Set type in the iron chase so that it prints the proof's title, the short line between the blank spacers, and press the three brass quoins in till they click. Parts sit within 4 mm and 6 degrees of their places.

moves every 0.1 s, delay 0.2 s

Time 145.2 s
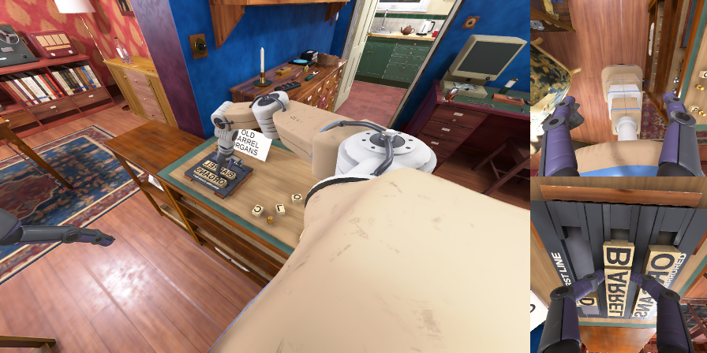C546 R455643397480597514446501416033t500473645i500523645e507553354 L427569265500600500553500585126t500575646i500426647e423494210 E442545

R501492497i500503501
R502486496t500498500i500505501
R508478492498498498500t500499500i500505500
R515473488497495496500i500504500
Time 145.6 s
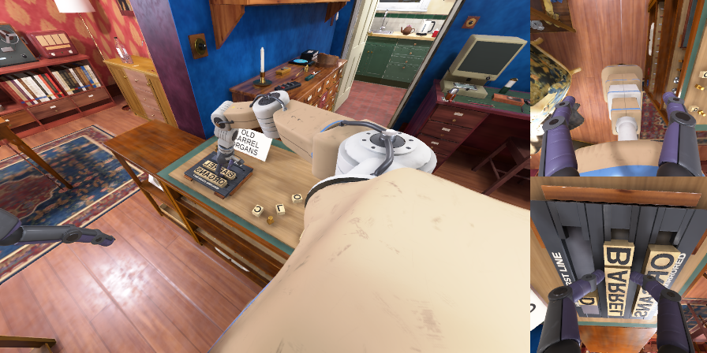C546 R455642396480597514446501416037t500471645i500525646e508552354 L427569265500600500553500585126t500575646i500426647e423494210 E442545

R524478480496492492500t500499501
R533487472495489489500
R543494463493485486500i500501501
R551497457493481483500e515485505
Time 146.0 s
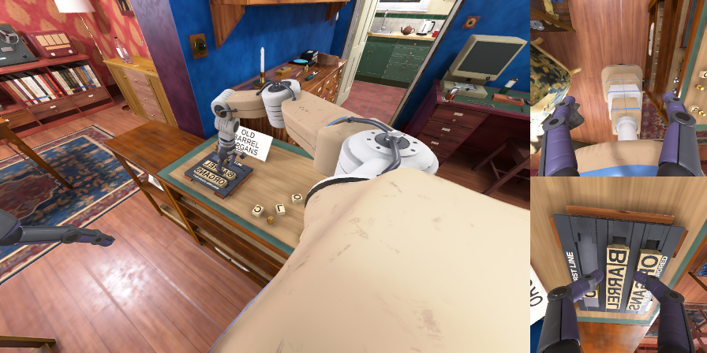C546 R460634392484598509452501412043t500470645i500529646e514546357 L427569265500600500553500585126t500575646i500426647e423494210 E442545

R557499452493479479500e507479502
R560499449494479478500e502479500 Le500501503
R561499448496479477500e499484499
R559500451497480478500e494489498
